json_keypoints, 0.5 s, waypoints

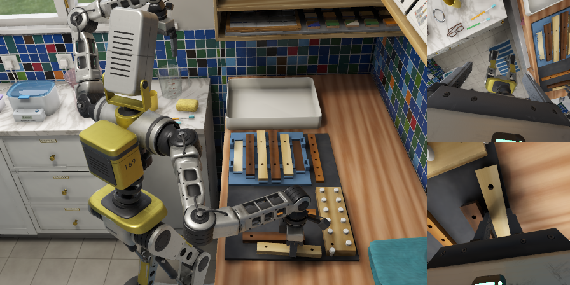R 96 -589 31, 0 0 -100, -86 -52 0, 32. L 322 111 427, 0 0 -100, 0 -100 0, 110. Base. Camera -727 -1005 1132, 61 52 -60, 62 -78 -6
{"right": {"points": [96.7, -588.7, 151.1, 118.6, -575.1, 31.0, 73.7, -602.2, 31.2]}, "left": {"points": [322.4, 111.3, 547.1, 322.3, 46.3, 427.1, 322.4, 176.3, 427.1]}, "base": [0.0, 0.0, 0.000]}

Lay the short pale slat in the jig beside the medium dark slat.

{"right": {"points": [109.4, -569.6, 188.9, 117.5, -564.4, 68.9, 100.3, -574.7, 68.9]}, "left": {"points": [322.3, 111.0, 547.3, 322.2, 46.0, 427.3, 322.2, 176.0, 427.3]}, "base": [-0.4, -0.1, 0.000]}
